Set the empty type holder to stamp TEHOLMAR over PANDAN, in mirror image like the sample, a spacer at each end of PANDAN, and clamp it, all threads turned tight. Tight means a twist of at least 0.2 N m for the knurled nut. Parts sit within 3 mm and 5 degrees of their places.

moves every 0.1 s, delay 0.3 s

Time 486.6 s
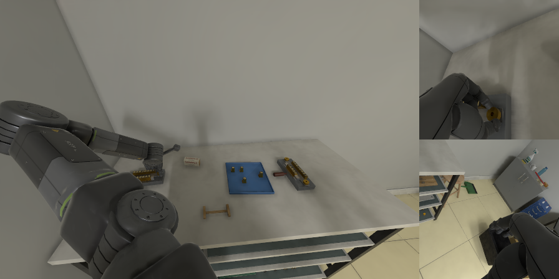C534 R619568193500600500583500556096t515488623i521606624m504606625r487607622l472604602e586572123 L432635381500600499553499415008t516469624i515438625m506456563r490458556l478458551e404535316 E556532

L501498500500519500500e497495489
L501498500501519500500
L501498500501515500500
L501498500500508500500
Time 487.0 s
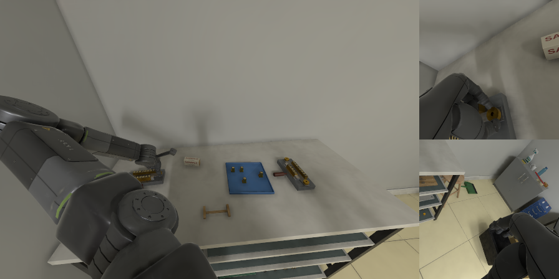C534 R619568193500600500583500556096t515488623i521606624m504606625r487607622l472604602e586572123 L432635381500600499528499404008t516469624i515438625m506456563r490458556l478458551e403532313 E556532

hold
hold
hold
hold
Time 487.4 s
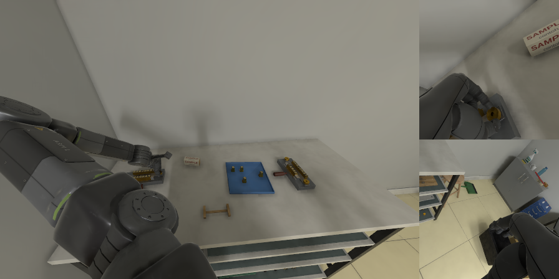C534 R619568193501600500583500556096t515488623i521606624m504606625r487607622l472604602e586572123 L432634381500600500511500401008t516469624i515438625m506456563r490458556l478458551e403531312 E556532

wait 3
L500498500500503500500
L500498500500507500500
L500498500500512500500
L501498500500516500500
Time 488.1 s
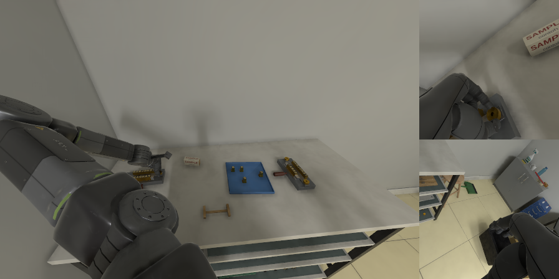C534 R619568193500600500583500556096t515488623i521606624m504606625r487607622l472604602e586572123 L432634381500600500511500401008t516469624i515438625m506456563r490458556l478458551e403530311 E556532

L501498500500518500500
L501498500500519500500e502495500
L501498500500519500500
L501498500500519500500
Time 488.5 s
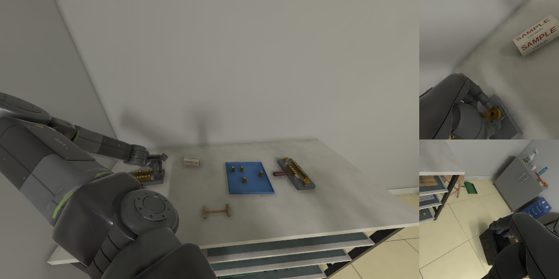C534 R619568193500600500583500556096t515488623i521606624m504606625r487607622l472604602e586572123 L432634381500600500491500400008t516469624i515438625m506456563r490458556l478458551e404528311 E556532

L501498500500519500500
L501498500500519500500e510491511
L501498501500519500500
L501498501500517500500
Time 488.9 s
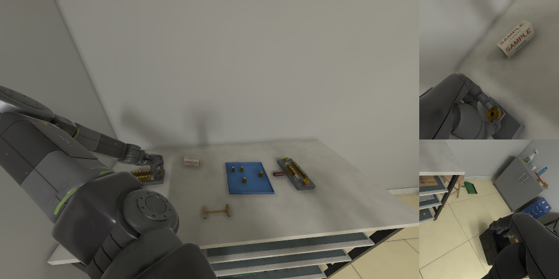C534 R619568193500600500583500556096t515488623i521606624m504606625r487607622l472604602e586572123 L432635381500600500462500407008t516469624i515438625m506456563r490458556l478458551e406526313 E556532

L501498500500511500500
L500498500500505500500
Lt500468486m500499500r499499500
hold
